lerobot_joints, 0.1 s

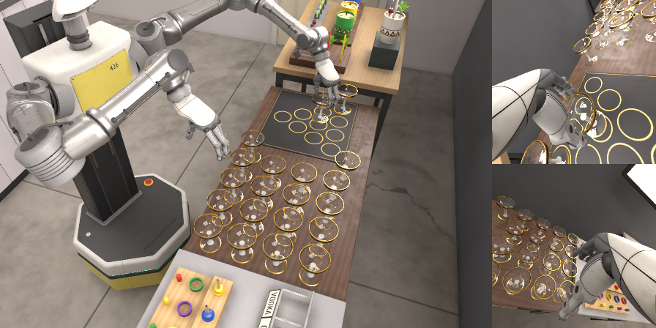R joints 97 46 -60 106 -108 97 -103, 562 -21 324, 0 0 -100, 100 0 0, 104, tips 9 -10 133, 25 112 135, 7 113 135, -11 113 131. L joints 78 92 -93 87 121 -38 -26, 638 581 140, 0 0 -100, -91 41 0, 79, tips 11 -2 134, 26 -97 135, 7 -98 135, -11 -47 60. Torso joints 588. Base. Camera 1093 -597 1043, -40 57 -72, 82 57 0
{"right_j1.pos": 97.3, "right_j2.pos": 46.1, "right_j3.pos": -59.9, "right_j4.pos": 105.5, "right_j5.pos": -107.9, "right_j6.pos": 96.6, "right_j7.pos": -102.8, "right_grip.pos": 100, "right_thumb_x.pos": 8.8, "right_thumb_y.pos": -9.9, "right_thumb_z.pos": 133.1, "right_index_x.pos": 24.9, "right_index_y.pos": 112.2, "right_index_z.pos": 134.9, "right_middle_x.pos": 6.5, "right_middle_y.pos": 112.7, "right_middle_z.pos": 135.3, "right_ring_x.pos": -11.4, "right_ring_y.pos": 113.1, "right_ring_z.pos": 131.4, "left_j1.pos": 78.4, "left_j2.pos": 92.1, "left_j3.pos": -92.7, "left_j4.pos": 87.1, "left_j5.pos": 121.0, "left_j6.pos": -37.8, "left_j7.pos": -26.2, "left_grip.pos": 76, "left_thumb_x.pos": 10.7, "left_thumb_y.pos": -2.3, "left_thumb_z.pos": 133.7, "left_index_x.pos": 25.6, "left_index_y.pos": -97.0, "left_index_z.pos": 135.3, "left_middle_x.pos": 6.7, "left_middle_y.pos": -97.8, "left_middle_z.pos": 135.1, "left_ring_x.pos": -11.0, "left_ring_y.pos": -46.8, "left_ring_z.pos": 60.2, "t1.pos": 587.9, "forward.pos": 0.0, "left.pos": 0.0, "turn_left.pos": 0.0}

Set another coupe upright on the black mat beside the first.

{"right_j1.pos": 97.3, "right_j2.pos": 46.1, "right_j3.pos": -59.9, "right_j4.pos": 105.5, "right_j5.pos": -108.0, "right_j6.pos": 96.6, "right_j7.pos": -102.8, "right_grip.pos": 100, "right_thumb_x.pos": 8.8, "right_thumb_y.pos": -9.9, "right_thumb_z.pos": 133.1, "right_index_x.pos": 24.9, "right_index_y.pos": 112.2, "right_index_z.pos": 134.9, "right_middle_x.pos": 6.5, "right_middle_y.pos": 112.7, "right_middle_z.pos": 135.4, "right_ring_x.pos": -11.4, "right_ring_y.pos": 113.1, "right_ring_z.pos": 131.4, "left_j1.pos": 75.9, "left_j2.pos": 92.5, "left_j3.pos": -91.4, "left_j4.pos": 79.0, "left_j5.pos": 129.3, "left_j6.pos": -41.9, "left_j7.pos": -37.9, "left_grip.pos": 62, "left_thumb_x.pos": 9.7, "left_thumb_y.pos": -17.4, "left_thumb_z.pos": 133.7, "left_index_x.pos": 24.8, "left_index_y.pos": -90.0, "left_index_z.pos": 135.5, "left_middle_x.pos": 6.7, "left_middle_y.pos": -89.6, "left_middle_z.pos": 134.1, "left_ring_x.pos": -11.0, "left_ring_y.pos": -46.8, "left_ring_z.pos": 60.2, "t1.pos": 588.1, "forward.pos": 0.0, "left.pos": 0.0, "turn_left.pos": 0.0}
